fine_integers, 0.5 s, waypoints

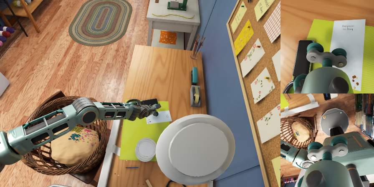R 312 61 643, 0 0 -100, 0 -100 0, 40. L 636 738 45, 50 51 -70, 20 -86 -48, 40. Camera 588 182 1030, -6 56 -83, 99 14 2
31165,6141,64271,31412,-19,-10,4000,63560,73803,4544,-24901,-701,-7482,4000

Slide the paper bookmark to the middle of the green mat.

31166,6136,64271,31413,-19,-10,4000,63493,73550,2209,-24806,-630,-7395,4000
